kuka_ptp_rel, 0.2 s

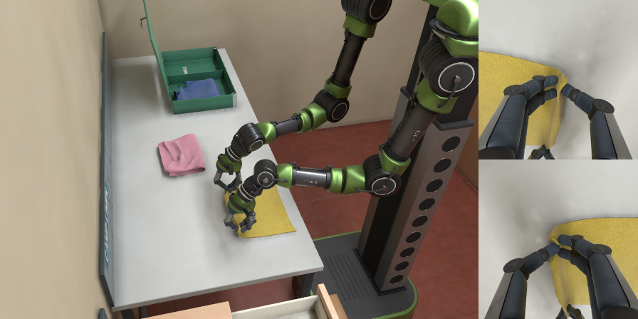R joints -17 6 88 -16 -54 -155, 568 -102 836, 5 0 -100, -100 5 -5, 0, tips 0 -6 141, 12 8 144, -12 5 144. L joints -18 7 86 -17 -54 -154, 572 94 835, 4 0 -100, 100 6 4, 1, tips 0 10 143, 12 -8 143, -12 -7 143. Torso joints 698. Base. Camera 814 1033 1953, -19 -74 -65, -97 24 1

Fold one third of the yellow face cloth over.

R: PTP_REL {A1 -0.60, A2 -2.55, A3 3.34, A4 -1.62, A5 1.50, A6 1.28}
L: PTP_REL {A1 -0.43, A2 -2.63, A3 3.56, A4 -1.41, A5 1.49, A6 1.18}
L: GRIP(0.0)
L: SET_middle({middle_x 0.0, middle_y 1.5, middle_z -1.2})
